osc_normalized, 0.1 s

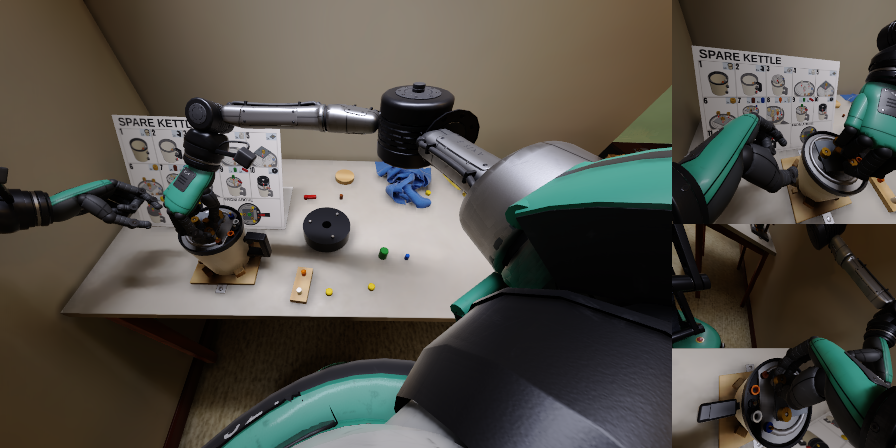R 484 14 168, 0 -1 -100, -35 94 -1, 7, tips 12 35 123, 24 57 124, 6 58 125, -10 41 58, -22 40 53. L 575 109 182, -34 -62 -70, -87 49 -1, 22, tips 15 -21 124, 15 -72 125, 6 -43 74, -10 -40 66, -21 -39 60. Base. Head -32 48. Camera 91 -42 566, 52 -35 -78, -53 -85 3

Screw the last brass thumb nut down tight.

[-0.001, 0.002, -0.003, 0.000, 0.000, -0.024, 1.00, 0.007, 0.003, 0.002, 0.000, 0.000, 0.000, 0.000, 0.000, 0.000, 0.000, 0.000, 0.000, 0.000, 0.000, 0.000, 0.000, 0.000, 0.000, 0.000, 0.000, 0.000, 0.55, 0.000, 0.000, 0.000, 0.000, 0.000, 0.000, 0.000, 0.000, 0.000, 0.000, 0.000, 0.000, 0.000, 0.000, 0.000, 0.000, 0.000, 0.000, 0.000, 0.000]
